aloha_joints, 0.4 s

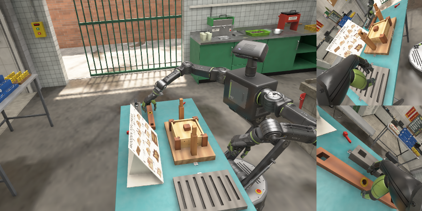R joints 94 66 -104 90 63 -53 51, 565 -414 60, 0 -1 -100, 96 -26 0, 59, tips 15 9 124, 24 82 126, 6 83 125, -10 41 66, -22 40 59. L joints 78 85 -61 100 118 -80 -43, 403 380 195, 1 0 -100, -50 87 0, 19, tips 15 -30 125, 24 -64 126, 6 -64 125, -10 -41 66, -22 -39 59. Torso joints 344. Base. Camera 997 945 903, -30 -82 -49, -92 38 -6
[1.368, 1.482, -1.064, 1.752, 2.051, -1.393, -0.753, 0.20, 0.015, -0.030, 0.125, 0.024, -0.064, 0.126, 0.006, -0.064, 0.125, -0.010, -0.041, 0.066, -0.022, -0.039, 0.059, 1.636, 1.147, -1.807, 1.577, 1.093, -0.933, 0.898, 0.61, 0.015, 0.009, 0.124, 0.024, 0.082, 0.126, 0.006, 0.083, 0.125, -0.010, 0.041, 0.066, -0.022, 0.040, 0.059, 0.344, 0.000, 0.000, 0.000]

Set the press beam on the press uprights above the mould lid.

[1.372, 1.480, -1.061, 1.750, 2.051, -1.398, -0.750, 0.20, 0.015, -0.029, 0.125, 0.024, -0.064, 0.126, 0.006, -0.064, 0.125, -0.010, -0.041, 0.066, -0.021, -0.039, 0.059, 1.642, 1.146, -1.817, 1.574, 1.096, -0.927, 0.899, 0.57, 0.015, 0.011, 0.124, 0.024, 0.081, 0.126, 0.007, 0.082, 0.125, -0.010, 0.040, 0.066, -0.021, 0.040, 0.058, 0.343, 0.000, 0.000, 0.000]
